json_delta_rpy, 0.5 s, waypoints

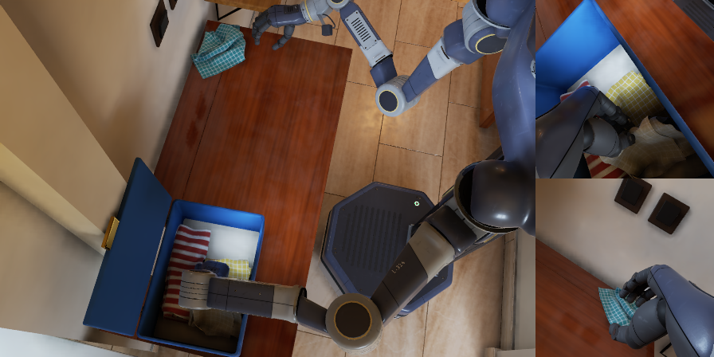R 579 -287 126, 38 27 -88, 89 16 43, 40, tips 15 19 124, 21 74 125, 4 75 125, -12 75 122, -28 77 109. L 532 423 82, -2 39 -92, -5 92 39, 0, tips 14 -37 125, 22 -51 126, 3 -52 125, -13 -47 122, -28 -49 109. Base. Camera 401 558 1233, 7 -37 -93, -97 -23 2

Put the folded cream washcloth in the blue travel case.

{"right": {"position": {"x": 0.0, "y": 0.0, "z": -0.1}, "rotation": {"roll": 0.1, "pitch": 0.0, "yaw": 0.0}, "thumb": {"thumb_x": 0.1, "thumb_y": -0.2, "thumb_z": 0.0}, "index": {"index_x": 0.0, "index_y": 0.1, "index_z": 0.0}, "middle": {"middle_x": 0.0, "middle_y": 0.1, "middle_z": 0.0}, "little": {"little_x": 0.0, "little_y": 0.2, "little_z": 0.0}}, "left": {"position": {"x": 1.0, "y": -16.5, "z": -19.4}, "rotation": {"roll": 2.2, "pitch": 0.2, "yaw": -0.2}, "thumb": {"thumb_x": 5.1, "thumb_y": -33.8, "thumb_z": -15.9}, "index": {"index_x": -2.8, "index_y": 19.6, "index_z": -9.0}, "middle": {"middle_x": 1.1, "middle_y": 9.2, "middle_z": -4.8}, "ring": {"ring_x": 0.0, "ring_y": -0.6, "ring_z": -0.1}}, "base": {"forward": 0.0, "left": 0.1, "turn_left": 0.0}}
